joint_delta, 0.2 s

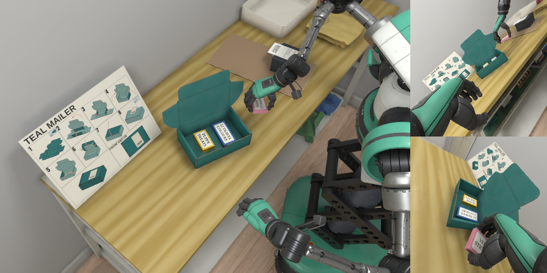R joints 114 43 -111 126 57 -62 73, 451 -48 121, 0 -4 -100, 94 35 -2, 51, tips 15 13 124, 21 80 126, 4 78 126, -13 78 121, -27 76 109. L joints -22 48 50 119 100 -79 -44, 374 392 152, 18 -18 -97, -70 67 -26, 37, tips 15 -21 124, 22 -73 125, 4 -73 126, -12 -74 122, -27 -76 109. Torso joints 231. Base. Camera 400 855 1149, 16 -56 -81, -96 -29 1

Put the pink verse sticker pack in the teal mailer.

R493408503374547583355485t499511499i500499500m501489498r500500500l500500500 L501501505503502497503501t500500500i500500500m500499500r500501500l500500500 T498 B500500500
